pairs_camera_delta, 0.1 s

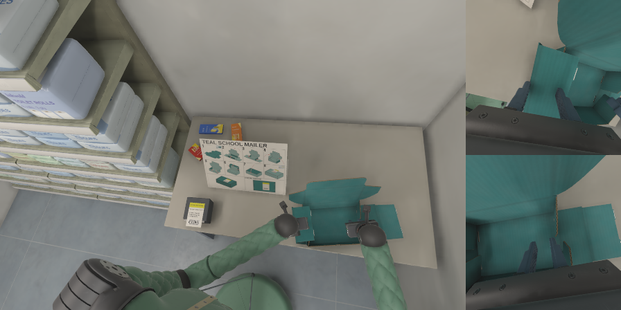R 514 284 1148, 16 -1 99, 97 -17 -16, 26. L 289 302 1189, 45 20 87, 89 -23 -40, 51. Base. Camera 1325, -19 -41 -89

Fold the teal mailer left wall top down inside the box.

R: position x=-7 y=-1 z=-14 rotation rx=-7.2 ry=-1.6 rz=-13.8 | L: position x=+0 y=+2 z=+2 rotation rx=+0.0 ry=-0.3 rz=+0.2 grip=-1 | base forward=+0 left=+0 turn_left=+0.0
